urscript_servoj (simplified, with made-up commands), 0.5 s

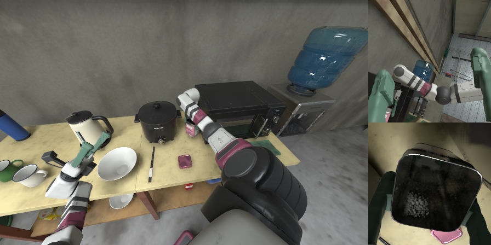R joints 38 43 61 34 -103 79, 481 -510 129, 0 -7 -100, -100 -2 0, 81. L joints 48 -6 26 -50 95 -69, 507 -48 337, -11 -78 61, -70 50 51, 100. Torso joints 783. Camera 110 -61 659, 52 -53 -67, -71 -70 0
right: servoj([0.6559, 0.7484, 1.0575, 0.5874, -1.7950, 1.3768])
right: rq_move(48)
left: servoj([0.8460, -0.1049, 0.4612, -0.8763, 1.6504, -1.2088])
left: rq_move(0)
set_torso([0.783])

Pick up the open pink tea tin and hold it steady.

right: servoj([0.6191, 0.7649, 1.1734, 0.6105, -1.8333, 1.3993])
right: rq_move(71)
left: servoj([0.8380, -0.1051, 0.4776, -0.8783, 1.6465, -1.2019])
